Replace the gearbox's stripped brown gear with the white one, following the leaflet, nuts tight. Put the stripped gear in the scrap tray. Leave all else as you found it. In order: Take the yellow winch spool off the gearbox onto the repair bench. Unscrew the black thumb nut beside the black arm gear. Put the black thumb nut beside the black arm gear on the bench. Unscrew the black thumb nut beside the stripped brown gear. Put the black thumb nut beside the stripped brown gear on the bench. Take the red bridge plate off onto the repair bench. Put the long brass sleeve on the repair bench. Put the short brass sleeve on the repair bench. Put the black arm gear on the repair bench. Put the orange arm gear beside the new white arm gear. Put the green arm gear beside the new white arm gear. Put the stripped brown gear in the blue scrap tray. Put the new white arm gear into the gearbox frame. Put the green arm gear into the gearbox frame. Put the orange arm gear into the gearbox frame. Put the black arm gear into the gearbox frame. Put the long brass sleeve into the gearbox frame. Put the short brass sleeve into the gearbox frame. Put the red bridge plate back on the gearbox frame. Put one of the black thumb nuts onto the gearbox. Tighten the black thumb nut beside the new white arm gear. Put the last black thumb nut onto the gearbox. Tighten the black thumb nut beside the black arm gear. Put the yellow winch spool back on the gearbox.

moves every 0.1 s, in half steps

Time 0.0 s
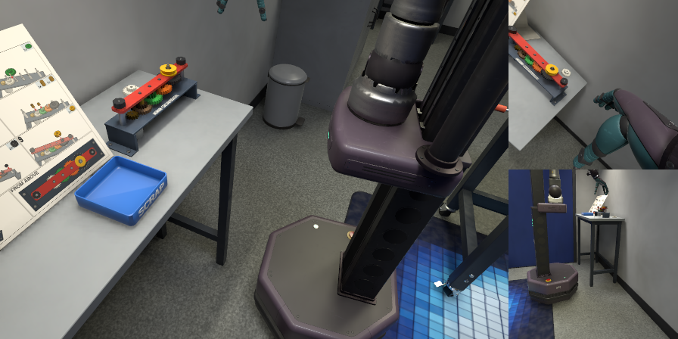C543 R500577483499600501402498520096t515488623i521606624m504606625r487607622l472604602e589489422

R513498495e508502537
Re504504530
hold
Re506514527
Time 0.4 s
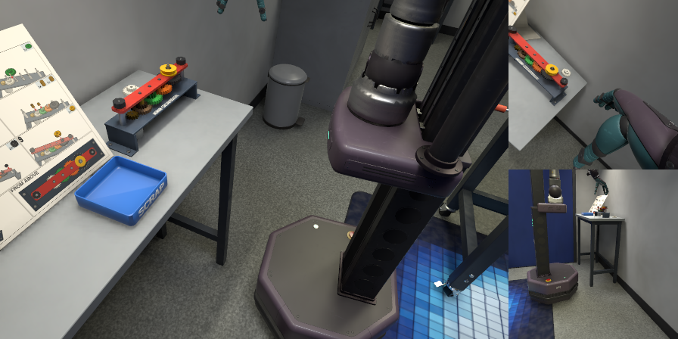C543 R501577483499600501402499520096t515488623i521606624m504606625r487607622l472604602e589490422

Re505520522
Re504528518
Re505532513
Re505538513
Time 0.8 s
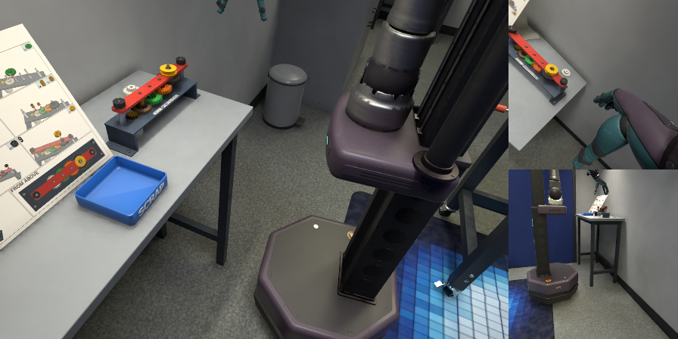C543 R501577484499600501402499520096t515488623i521606624m504606625r487607622l472604602e588493418

Re504544511
Re504548511
R513500493e507550513
Re510552516
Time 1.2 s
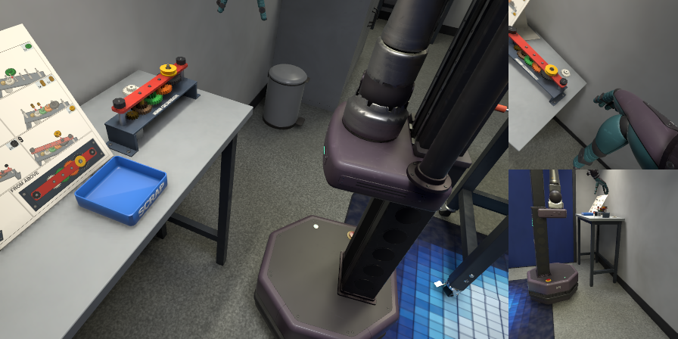C543 R501577483499600501402499520096t515488623i521606624m504606625r487607622l472604602e586501413

Re508552519
R512504498e506552521
Re505552523
R510504498e508552527
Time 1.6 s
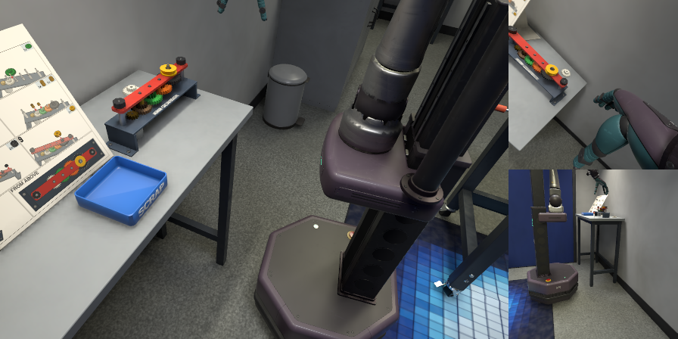C543 R501577483499600501402499520096t515488623i521606624m504606625r487607622l472604602e584510409

Re508552529
R509504496e510552530
Re511550532
Re513542534
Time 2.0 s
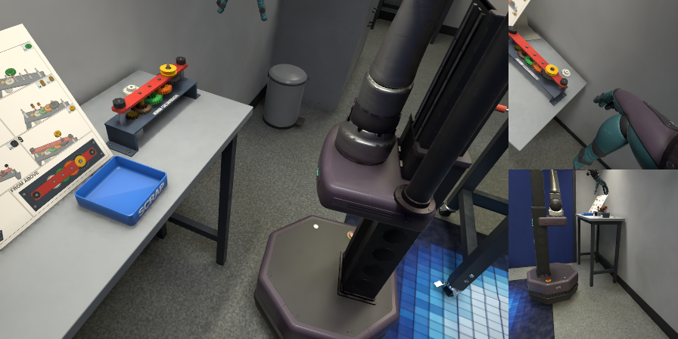C543 R501577483499600501402499520096t515488623i521606624m504606625r487607622l472604602e583520408

Re514534536
R510506498e514528538
Re514520538
hold
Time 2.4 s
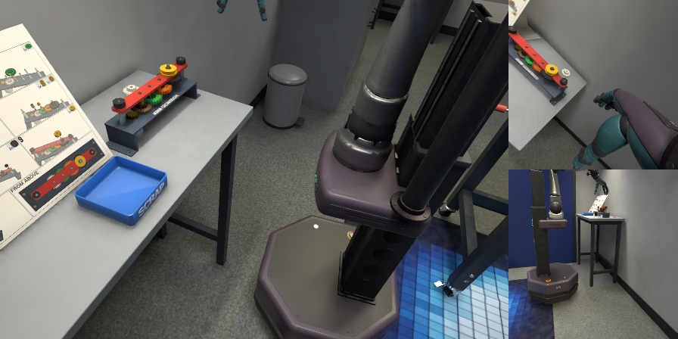C543 R501577484499600501402499520096t515488623i521606624m504606625r487607622l472604602e583526407

R509506496
hold
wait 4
Ri501500500r500489501l500498501
Ri502500500m501500500r500458494l502476507
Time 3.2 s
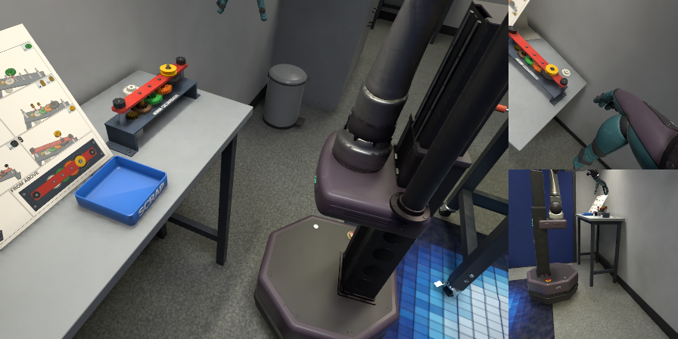C543 R501577483499600501402499520096t515488623i521606624m504606625r488605622l472604602e583526407

Rm502500500r502436467l506446496
Ri502500500m502500500r503448447l507438468
Rr502475456l504461454
Rl502488463
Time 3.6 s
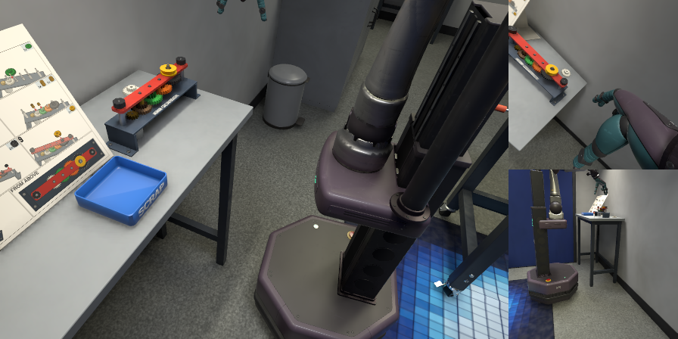C543 R501577483499600501402499520096t515488623i524605624m506606625r490539575l478538577e583526407

Rl500501483
Rt500501500i500499500m500499500r500501495l501501494
R498506488498502498500t500512501i500485501m500488500
R478512474498504498500e526500544
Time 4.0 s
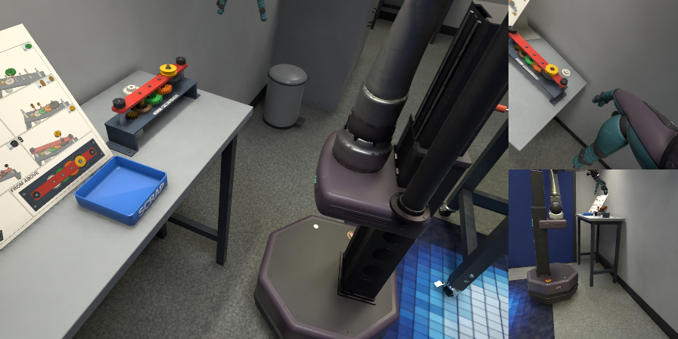C543 R500577483499600501402499520096t515491624i524601625m506603625r490540567l479539560e583526407

R456518454500508498500t500514501i500487500m500488500e527500550
R438524437500512498500t500512500i500489500m500488500
R426526428500512498500t500512500i500495500m500488500
R420524423500514500500t500506500i500495500m500494500
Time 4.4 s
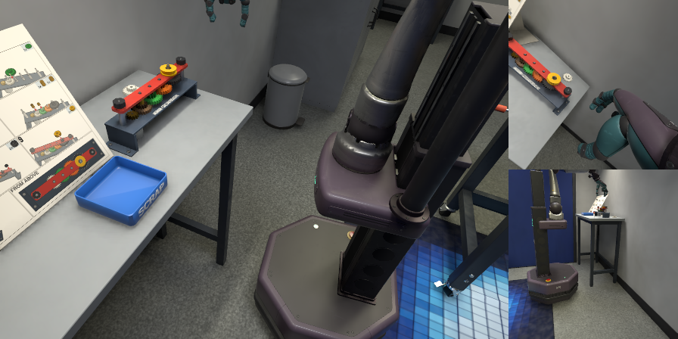C543 R489580475501600500403500525063t515508624i524584625m506586625r490540566l479539560e585527410

R416522424500514502500t500505500i500497500m500495500e521498637
R415520424501514504500t500507500i500495500r500500499
R413522426501514504500t501525497i499487499m500488498r500500497l500500498
R411524429498512502500t500509499i500495500m500495499r500500499l500500499
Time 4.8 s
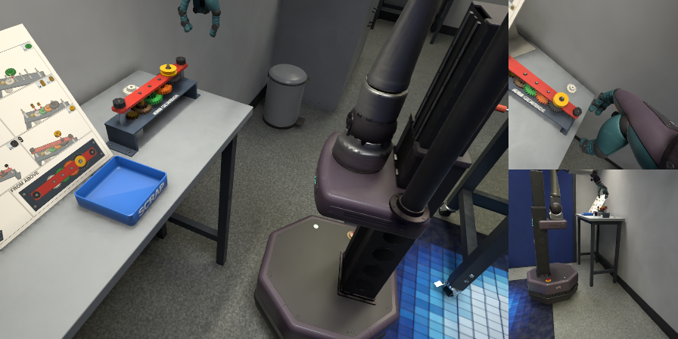C543 R473584463500600500406500533046t515518624i524578625m506580625r490540566l479539559e588526426

R419522437500512502500t500494500i500503500m500501500r500500501l500500501
R436520448500510502500
R460514465
R482506481
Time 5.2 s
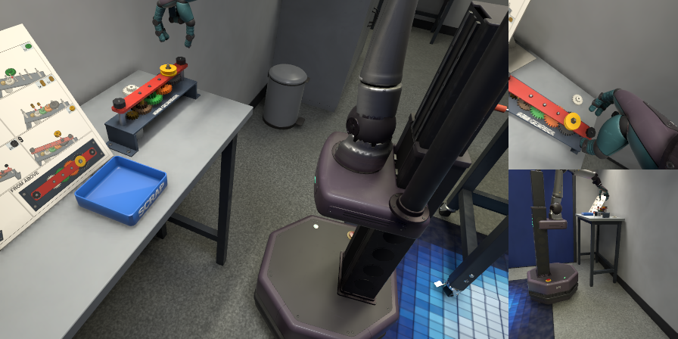C543 R461587453500600500407500538052t515514624i524581625m506581625r490540567l479539560e580528438

hold
hold
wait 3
R509500502
R513498503
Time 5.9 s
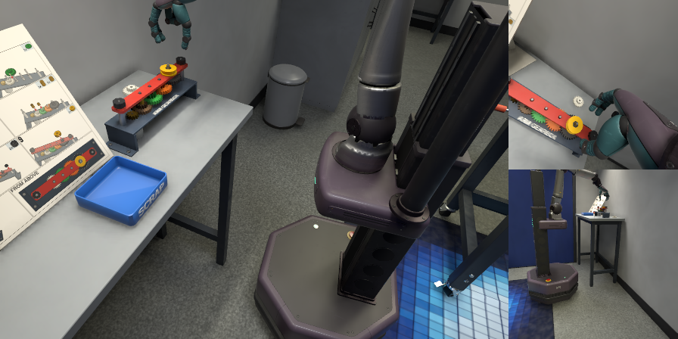C543 R460588452499600500408499538053t515513624i524581625m506581625r490540567l479539560e579529438

R513498503
hold
hold
hold
R496528501
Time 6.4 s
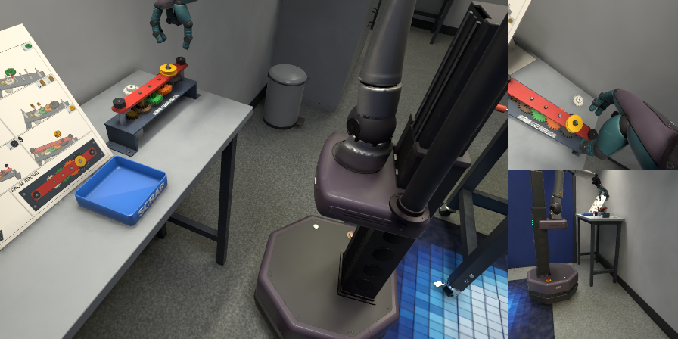C543 R460588453499600500408499538053t515513624i524581625m506581625r490540567l479539560e580528437

R485558499
R482582500
R485586499e440526555
R494574499
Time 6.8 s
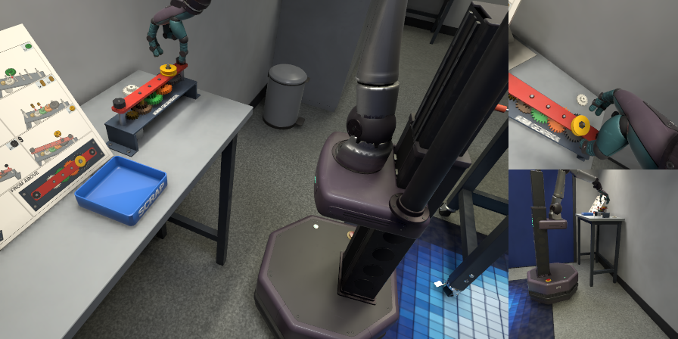C543 R457599452500600500408500538053t515513624i524581625m506581625r490540567l479539560e575530442

R500556500
R504534499
hold
hold
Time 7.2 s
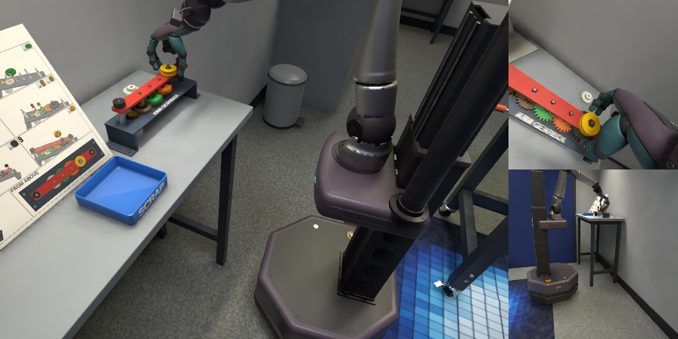C543 R456606452499600500408499538053t515513624i524581625m506581625r490540567l479539560e573531444

hold
hold
Rt500506500i500495500m500495500
hold
Ri500495500
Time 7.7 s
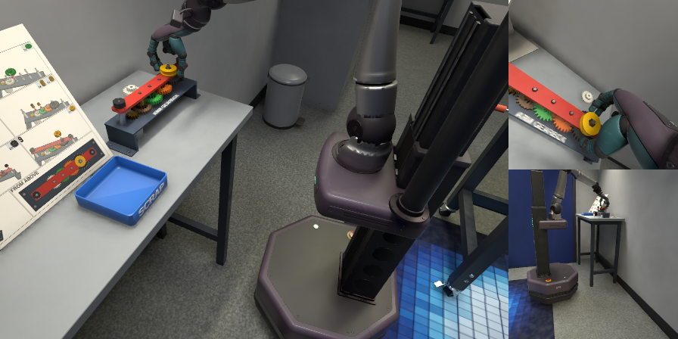C543 R456606452499600500408499538046t515517624i524578625m506577625r490540567l479539560e573531444

Rt500504500i500495500m500495500
Rt500503500i500495500
Rt500503500i500495500m500495500
Rt500504500i500495500m500496500
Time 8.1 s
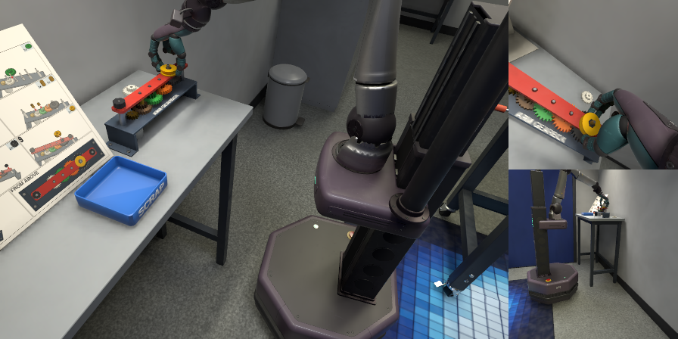C543 R456606452499600500408499538037t515520624i524572625m506572625r490540567l479539560e573531444

Ri500501500m500495500
Rt500502500i500498500m500499500r500500499
Rt500508499i499496499m500497499r500500498l500500498
Rt501513497i499492498m500495497r500500497
Rt501511498i499494499m500495498r500500497l501500497
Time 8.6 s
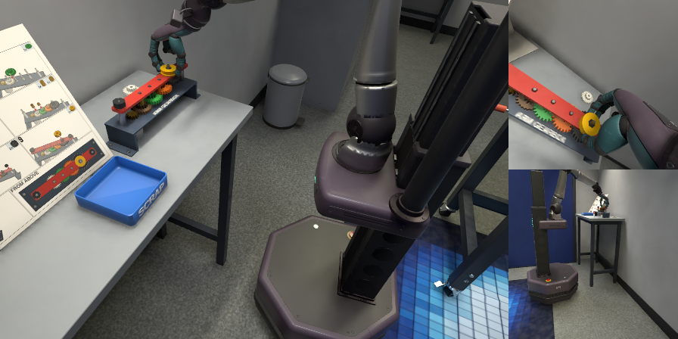C543 R456606452499600500408499538034t515522624i524571625m506571625r490540565l478540558e573531444

R504496501t501512497i499492498m500493498r500500497
R504480501r500500497l501501498
R504462501r500500497l501500498
R506448501t500509498i500494499m500495499r500500497l500500498
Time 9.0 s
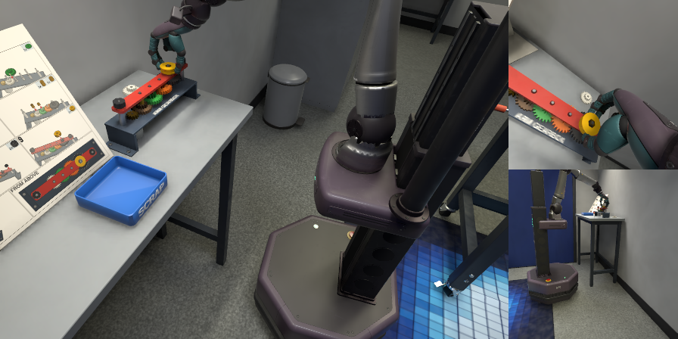C543 R456604452500600500408499539033t515522624i523571625m506570625r490540561l479540556e574531443

R508442500r500500497l500500498
R519446502l500500498
R534454507r500501497l500501498
R568462512
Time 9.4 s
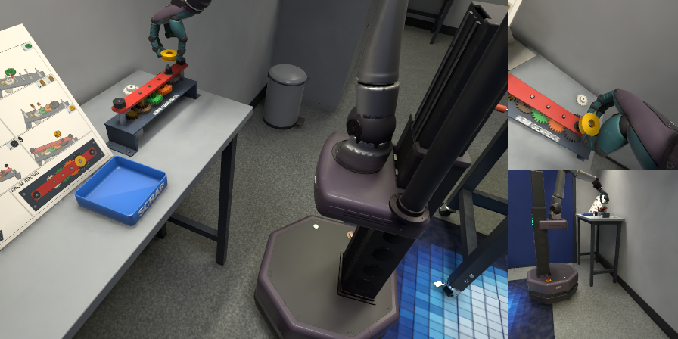C543 R458595453499600500408499539033t515522624i524571625m506570625r490540558l479540553e577529440

R599472516498500498500
R620486518r500501499l500501498
R624504517499500496500t501512498i499494499
R612532515t501513498i499493499m500494498r500502499
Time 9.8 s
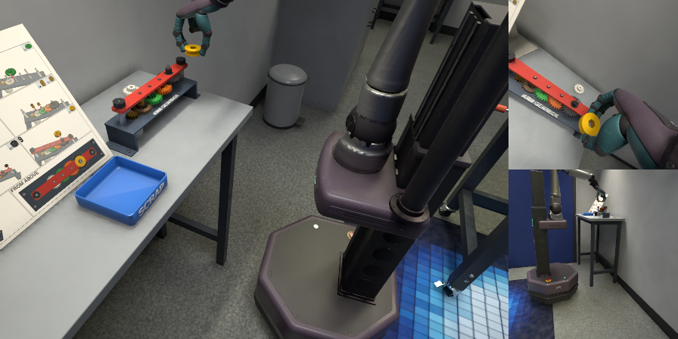C543 R474593456500600500408500539033t515522624i524571625m506570625r490541557l478542551e588526420

R597556512500500498500t501512498i499494499m500495498
R579584508t501510499m500495499
R565606507t501510498r499501500
R551620508500502498500
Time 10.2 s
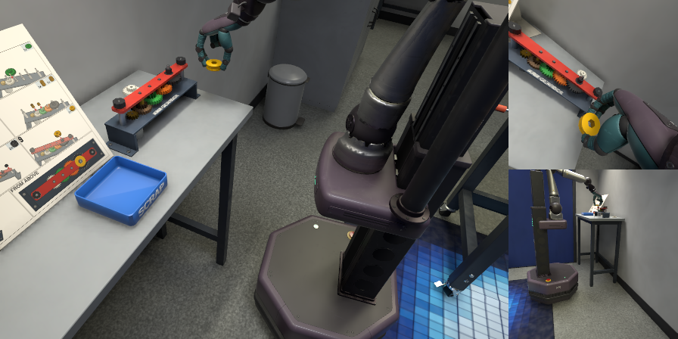C543 R486604457500600500408500539033t515522624i524571625m506570625r490542556l478542551e590527405

R538622506
R525610501
R514594499500500502500t501512498i499493499m500494498
R512572498t501514497
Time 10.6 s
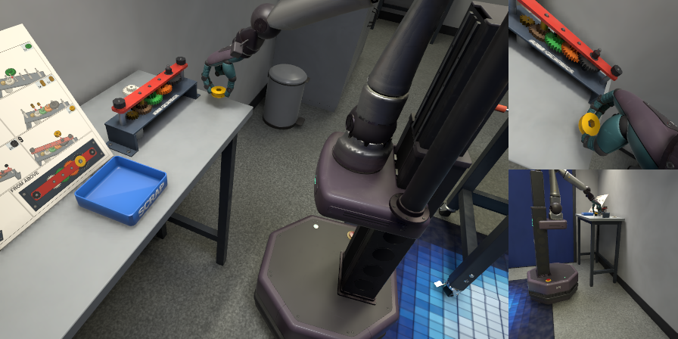C543 R489624458501600501408501540033t515522624i524571625m506570625r490543556l478542551e588526419

R512552498i499492499
R512530498t501512497i499493498
Rt501510498i499494498m500496498
hold
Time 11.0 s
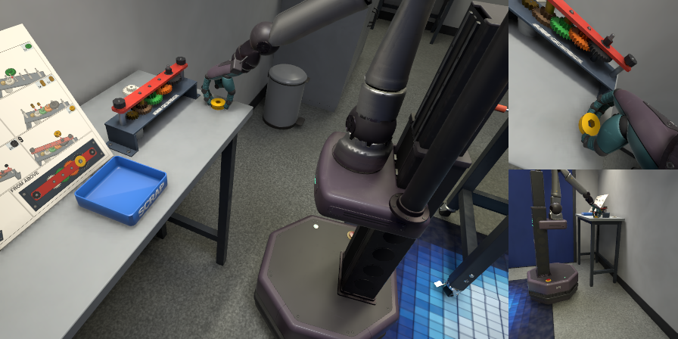C543 R489632458501600501408500540033t515522624i524570625m506570625r490543556l478542551e586526428

R511494502i499495499
Rm500496499
hold
Rt500506499i500497499m500497499
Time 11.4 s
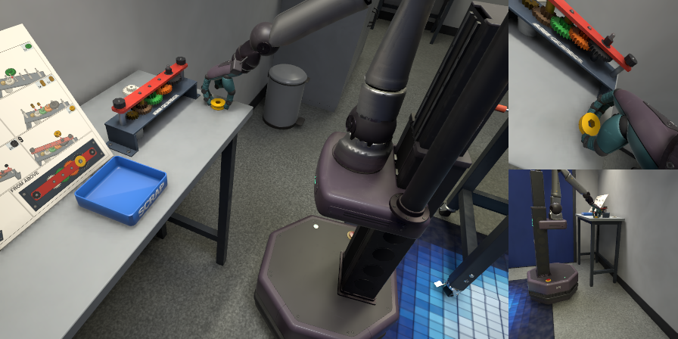C543 R489632458501600501408500540033t515522624i523571625m506570625r490543556l478542551e586526428

Rt500501500i500499500m500499500
Rt500498500i500502500m500502500
Rt500496500i500504500m500504500
Rt500492500i500509500m500509500r500499502l500499501
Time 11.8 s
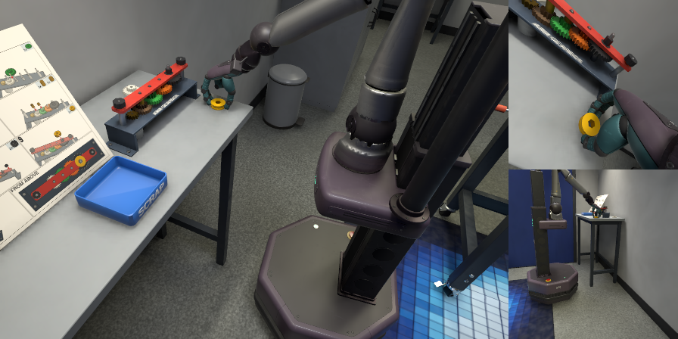C543 R489632458501600501408500540037t515520624i524572625m506572625r490543556l478542551e586526428

Rt500491500i500510500m500509500l500499504
Rt500492500i500509500m500506500r500498506l501498506
Rt500496500i500507500r500499504l500500504
Rt500501500l500500502
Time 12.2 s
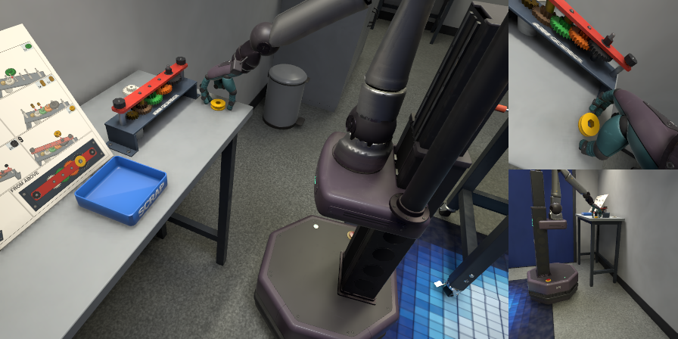C543 R489632458501600501408500540055t515511624i524583625m506580625r490541561l478540556e586526428

Rr500500502l500500502
Ri500500501
Rt500503500r500499504l501499503
Rt500508500i500496500m500497500r500500502l501499501
Rt500513498i500493499m500494499r500500498l501500498
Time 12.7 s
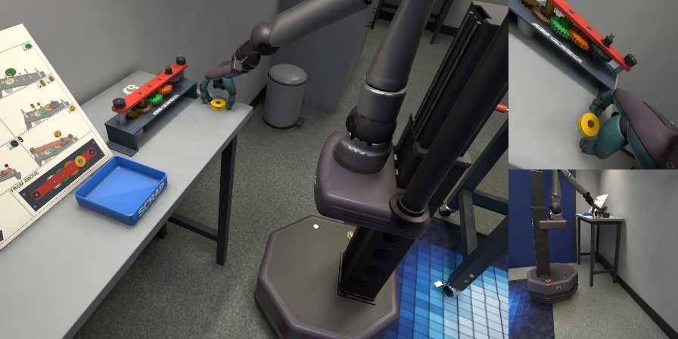C543 R489632458500600501408500540051t515515624i524584626m506580625r490540565l478539559e586526428

R513476501t500498500i500496499m500501500r500500501l501500501
R515444501i500498500
R513408501498500500500i500501501m500504501r500500502l500500502
R510382500r500500501
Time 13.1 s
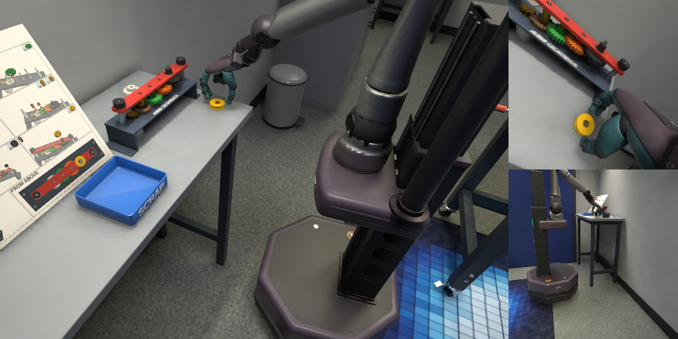C543 R489625459501600501408500540050t515515624i524580625m506580625r490540566l479539559e588526421

R502372500498500498500
R492374500498504500500e495502466
R486394503498512498500e493498508
R489426506498528498500e492496539
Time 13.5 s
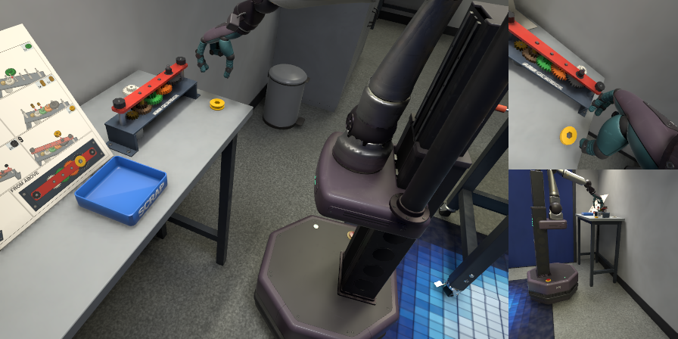C543 R485605459500600500409500542051t515514624i524580626m506580625r490540566l479539559e588527406

R491452506500540498500e500492578
R491466508500548500500e503492614
R486472509500548502500e498494646
R481476516501550504500e486502666
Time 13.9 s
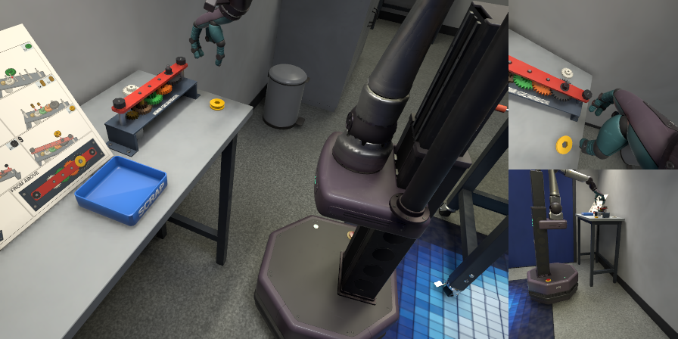C543 R480598460501600500422501563052t515514624i524580626m506580625r490540566l479539559e588526414

R477484515501550504500e467512673
R469494517501550504500e441522666
R464500514502550502500
R464504512502550502500
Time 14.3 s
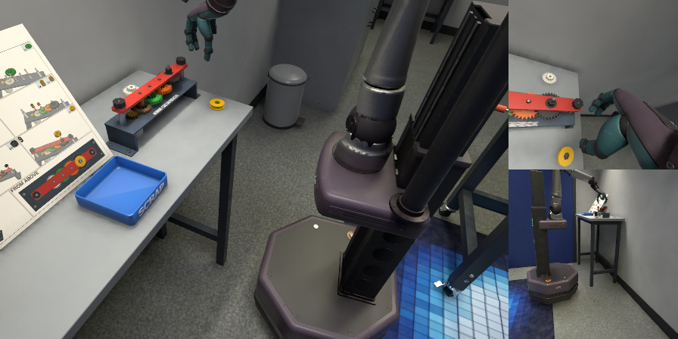C543 R474597462500600499443500582052t515514624i524580626m506580625r490540566l479539559e584527434

R470504510502550500500
R473504510500550500500
R475504509500550500500
R475506509500548502500
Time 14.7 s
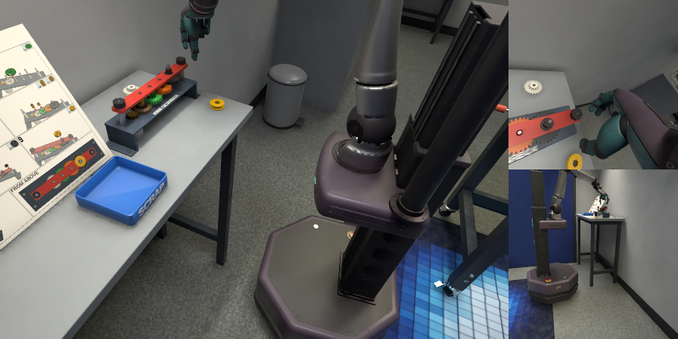C543 R469597464500600500468500595052t515514624i524580626m506580625r490540566l479539559e572531443

R473514510500540502500
R470526512
R474538512500512500500e423542543
R483544508
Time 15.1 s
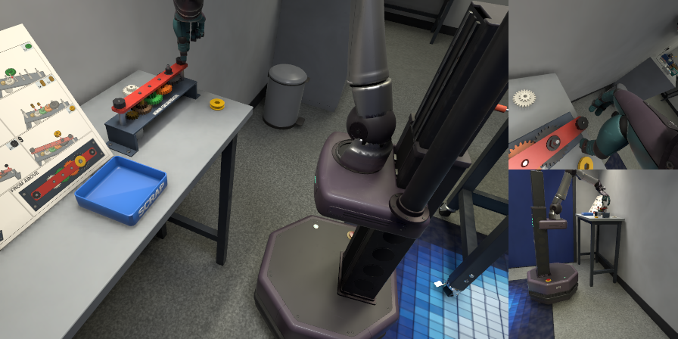C543 R463601466500600500486500599052t515514624i524580626m506580625r490540566l479539559e562535447

R495538503
hold
R504510501
hold
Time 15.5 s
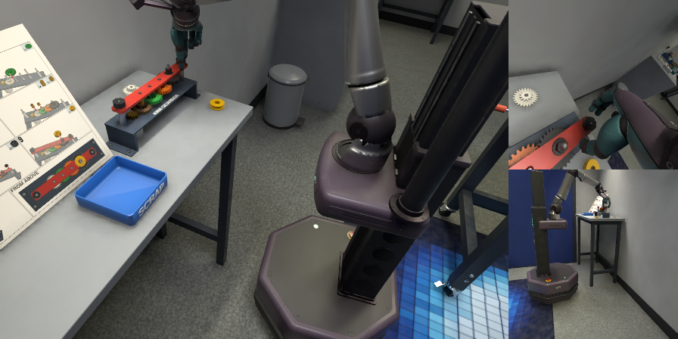C543 R462606466500600500486500599052t515514624i524580626m506580625r490540566l479539559e560536449

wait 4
R502500500
hold
hold
hold
Rt500505500i500495500m500495500
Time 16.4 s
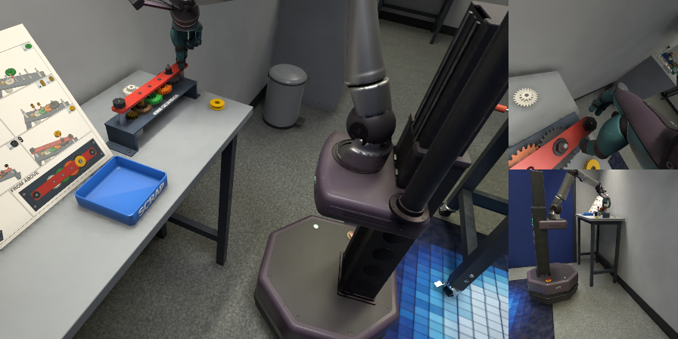C543 R462606466500600500486500599052t515514624i524580626m506580625r490540566l479539559e559536449

hold
Rt500505500i500495500m500495500
Rt500504500i500494500m500495500
Rt500504500i500493500m500495500
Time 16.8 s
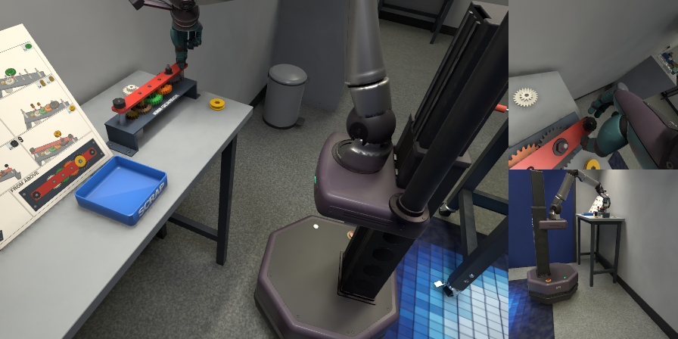C543 R462606466500600500486500599040t515519624i524574626m506574625r490540566l479539559e559536449

Ri500493500m500495500
Rt500504500i500493500m500495500
Rt500504500i500493500m500495500
Rt500504500i500493500m500495500
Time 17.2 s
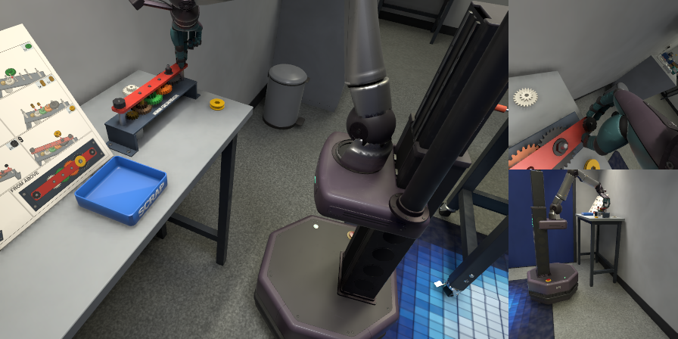C543 R462606466500600500486500599028t515523624i524565626m506568625r490540566l479539559e559536449

Rt500504500i500493499m500495500
Rt499504500i500498499m500495500
Rt499505500m500495500
Rt500505500m500495500
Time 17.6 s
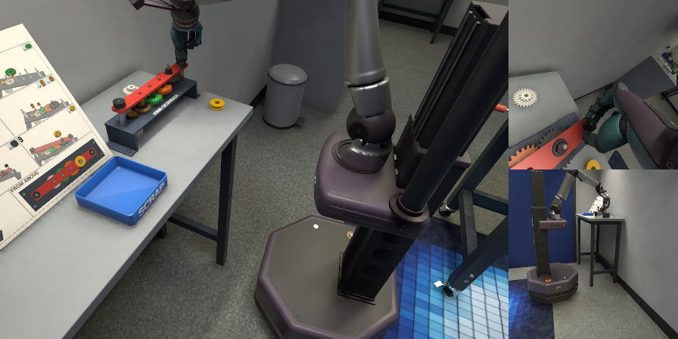C543 R462606466500600500486500599020t515527625i524563626m506562626r490540566l479539559e559536449

Rt500502499i499497499m500498499
Rt501509497i499492498m500495497r500500498l500500499
Rt501515495i498490497m500493496r500500497l501500497
R504500499500494500500
R504500499500460500500r500500497
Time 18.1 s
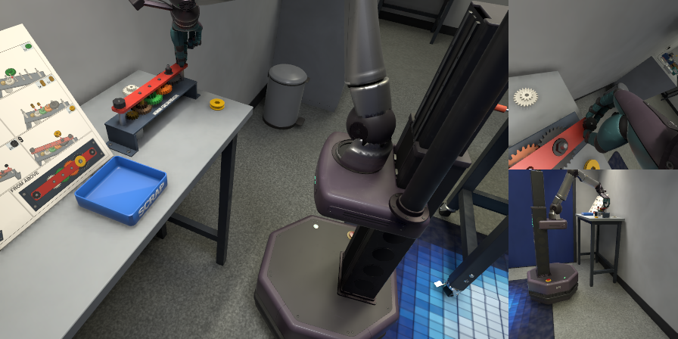C543 R462606466500600500484500599017t515529624i524562625m506561625r490540563l479539557e560536449

R504500499500418500500r500500497l501500498e540496526
R504500499500386500500t501515496i499491497m500493497l500500498
R504500499500370500500t501517495i499489497m499492497r500500497l500500498e568510561
R504502499498364500500t501519494m499491496l500500498
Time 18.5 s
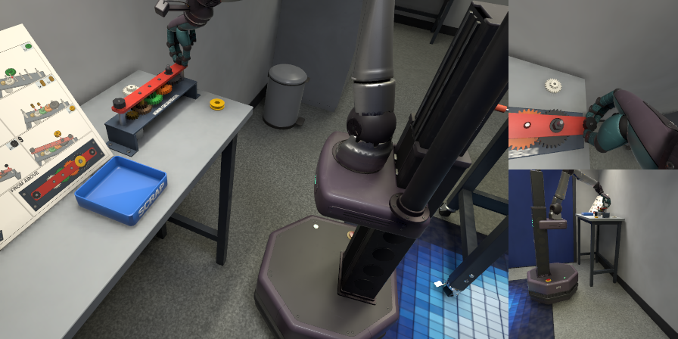C543 R462606466501600500429501571016t515530624i525562626m506561625r490540560l479539554e572534451

R504502499498368502500t501519494i498488496m499490496r500501497l500501498e543566636
R506500501499402504500m500490496l500501498
Rr500501498l500501498
hold
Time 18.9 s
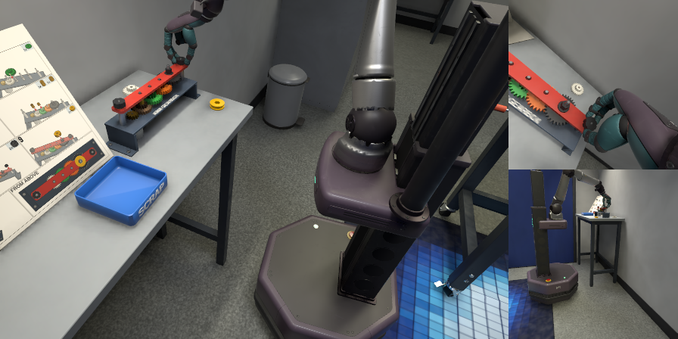C543 R462606467500600500404500528016t516530624i524563626m506560624r490541557l478541552e581541467

R505500497i497485495m500493497r500501499l500501499
R505500497498496500500
hold
Rm500492497r499501499
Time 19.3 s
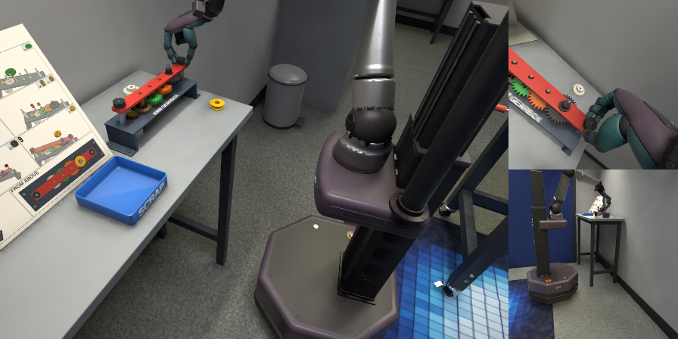C543 R462606466500600500403499525016t516530624i524564626m506560625r490542557l478541551e581541468

hold
Rt500510497i499491497m500496498r500501500
Rt500501500i500499500m500499500r501500500
Rt500498500i500502500m500502500
Rt500496500i500504500m500504500r500499500
Rt500492500i500509500m500509500r500499502l500499501
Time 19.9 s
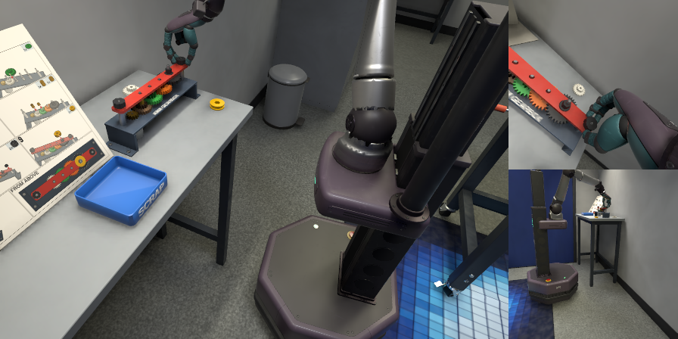C543 R462606466500600500403500525023t516527624i524567626m505564625r490542556l478541551e581542469

Ri500507499m501510500r500499504l501498503
R504498499t499497500i500504499m501508500l501498505
Ri500500499m501502500r500499506l500500504
Ri500499500l500500502
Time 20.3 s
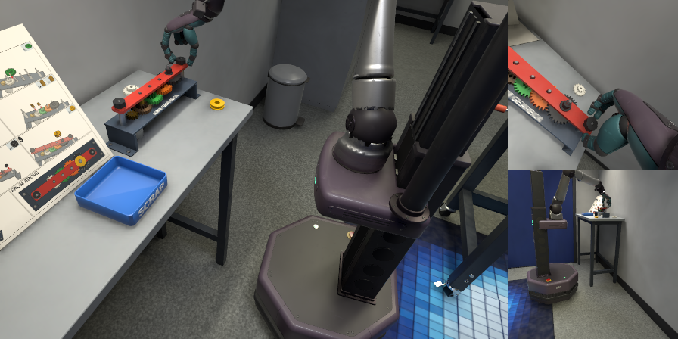C543 R462606466500600500403500525034t515523624i524572625m506572625r491540562l478540556e581542469

Rr499500504l500500502
R502498502500508500500r499500502
R500496502500522500500r500500502l500500502
R497494515500528500500l500500502
